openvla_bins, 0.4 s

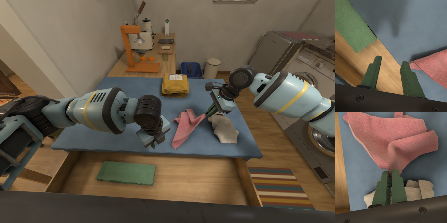R 193 11 541, -31 62 72, -10 -77 63, 5. L -43 130 481, 5 63 78, 78 -51 37, 34. Base. Head 3 48. Camera 1334, 0 -67 -74

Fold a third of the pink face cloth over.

126 124 127 128 128 128 16 172 125 146 136 112 95 80 128 128 128 128 128
